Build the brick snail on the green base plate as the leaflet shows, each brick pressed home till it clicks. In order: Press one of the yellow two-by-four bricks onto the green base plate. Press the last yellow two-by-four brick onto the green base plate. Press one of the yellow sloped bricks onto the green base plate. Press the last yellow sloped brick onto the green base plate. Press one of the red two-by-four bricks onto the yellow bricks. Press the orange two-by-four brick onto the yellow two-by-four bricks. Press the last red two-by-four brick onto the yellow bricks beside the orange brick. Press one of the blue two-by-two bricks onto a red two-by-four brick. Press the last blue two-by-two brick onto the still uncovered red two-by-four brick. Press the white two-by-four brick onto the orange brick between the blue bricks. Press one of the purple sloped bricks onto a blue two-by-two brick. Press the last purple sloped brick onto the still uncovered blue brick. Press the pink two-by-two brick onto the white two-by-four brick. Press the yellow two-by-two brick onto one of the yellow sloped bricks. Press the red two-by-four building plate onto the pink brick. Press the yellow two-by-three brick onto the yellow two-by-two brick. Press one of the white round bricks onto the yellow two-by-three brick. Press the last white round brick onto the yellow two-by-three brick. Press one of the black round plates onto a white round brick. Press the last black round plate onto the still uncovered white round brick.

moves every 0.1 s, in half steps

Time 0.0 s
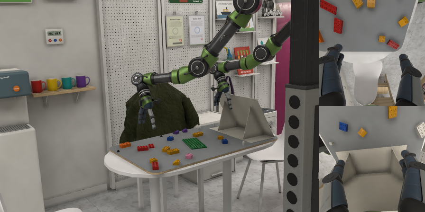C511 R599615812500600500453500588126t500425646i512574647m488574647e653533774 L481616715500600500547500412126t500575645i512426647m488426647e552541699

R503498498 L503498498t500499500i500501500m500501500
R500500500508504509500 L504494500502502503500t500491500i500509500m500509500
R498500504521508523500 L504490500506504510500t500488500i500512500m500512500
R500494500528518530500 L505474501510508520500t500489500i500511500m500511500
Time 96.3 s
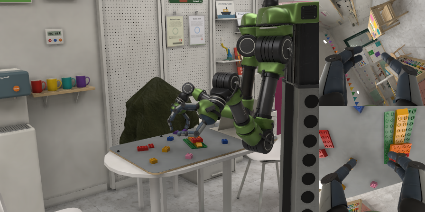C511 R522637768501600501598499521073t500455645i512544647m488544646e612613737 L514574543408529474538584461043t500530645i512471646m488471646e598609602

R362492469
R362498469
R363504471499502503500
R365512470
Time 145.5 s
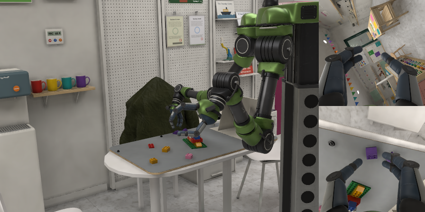C511 R523652836501600500563500578045t500469645i512531647m488531647e586592781 L514574543408529474538584461043t500530645i512471646m488471646e598609602

Rt500500501i500498500m500498500
R502504499t500506499i500495499m500495499
R501516497501498502500t500497501i500501501m500501501
R502524496
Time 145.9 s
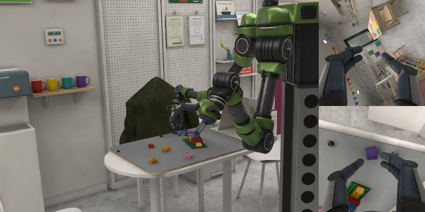C511 R523654836500600500563500578039t500472645i512528646m488528646e586592781 L514574543408529474538584461043t500530645i512471646m488471646e598609602

R503526498
R502524499
R502522499
R502522499
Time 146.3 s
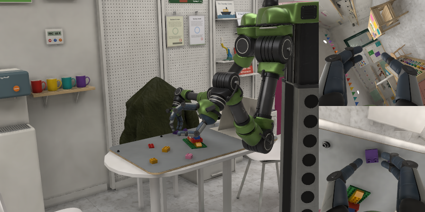C511 R523658836500600500562500578043t500470645i512529647m488529647e586592781 L514574543408529474538584461043t500530645i512471646m488471646e598609602

R502522499
R502518499
hold
R502504499
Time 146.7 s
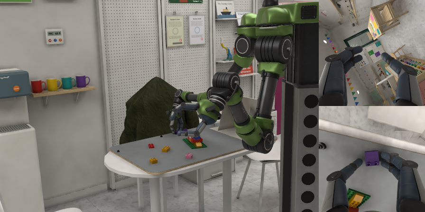C511 R523661836500600500562500578043t500469645i512529647m488529647e585591781 L514574543408529474538584461043t500530645i512471646m488471646e598609602

hold
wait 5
R502498496
hold
hold
